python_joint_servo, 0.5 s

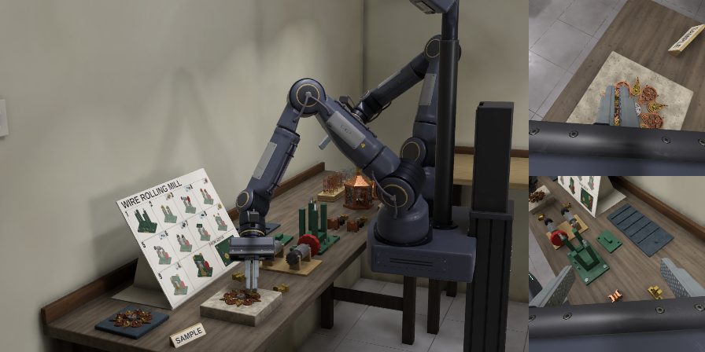R joints 29 -8 -1 124 42 58 75, 364 -232 278, 45 65 -61, 78 -62 -9, 110. L joints -8 47 -47 105 127 -37 131, 363 520 67, -23 65 -73, 94 34 0, 5. Torso joints 516. Camera -203 1873 670, 35 -91 -22, -93 -36 -2
right.servo_j([0.507, -0.146, -0.010, 2.168, 0.740, 1.020, 1.312])
right.gripper.move(0.110)
left.servo_j([-0.133, 0.823, -0.826, 1.837, 2.222, -0.645, 2.282])
left.gripper.move(0.005)
torso.move(0.516)

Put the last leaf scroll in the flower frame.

left.servo_j([-0.124, 0.842, -0.826, 1.835, 2.218, -0.629, 2.297])
